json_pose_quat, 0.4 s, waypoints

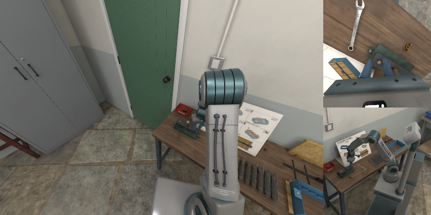R 515 11 87, 0 0 -100, -22 98 0, 30. Base. Camera 6 167 710, 72 14 -67, 19 -98 0
{"arm": {"position": [0.515, 0.011, 0.087], "rotation": [0.001, 0.109, -0.994, -0.001], "gripper": 0.030}, "base": [0.000, 0.000, 0.000]}

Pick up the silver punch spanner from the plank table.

{"arm": {"position": [0.483, -0.022, 0.090], "rotation": [0.001, 0.504, -0.864, -0.001]}}
